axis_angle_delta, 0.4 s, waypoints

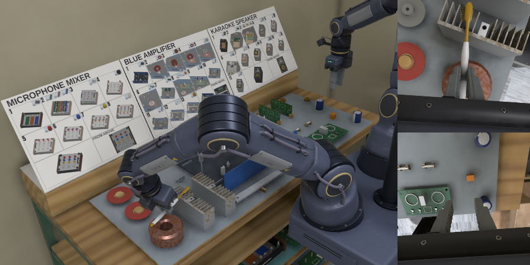R 405 -410 1014, 0 0 -100, -1 -100 0, 34. L 399 432 936, 12 -41 -90, -97 -26 -1, 10. Base. Camera -377 949 1730, 65 -55 -51, -67 -74 -6

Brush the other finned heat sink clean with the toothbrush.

right position: 0.0 0.0 0.0
left position: -8.0 0.1 0.0; rotation: 0.30 0.63 -0.72 0.5; gripper: 0.0
base: 0.1 0.0 0.0
